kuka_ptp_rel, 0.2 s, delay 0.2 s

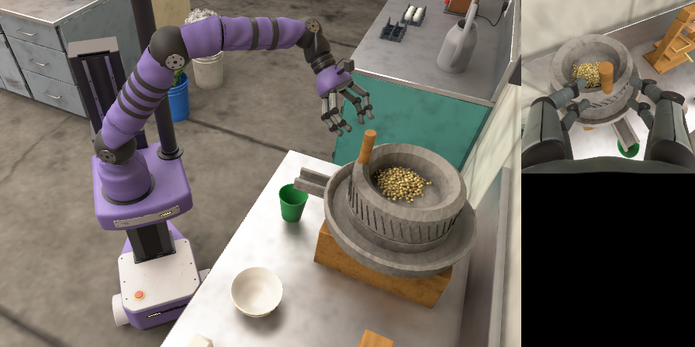R joints -61 29 29 72 115 -71 -6, 342 586 411, 74 25 -63, 32 -95 0, 61, tips 18 -39 147, 18 38 147, -18 38 147, -18 -38 147. Torso joints 515. Camera 1016 101 1018, -67 24 -70, 32 95 1

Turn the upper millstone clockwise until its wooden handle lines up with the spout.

PTP_REL {A1 -1.59, A2 -1.50, A3 0.77, A4 0.30, A5 0.56, A6 -2.70, A7 0.67}
GRIP(110.6)
SET_thumb({thumb_x 0.0, thumb_y -10.4, thumb_z 0.1})
SET_index({index_x 0.0, index_y 11.1, index_z 0.3})
SET_middle({middle_x 0.0, middle_y 11.1, middle_z 0.3})
SET_ring({ring_x 0.0, ring_y -11.1, ring_z 0.3})
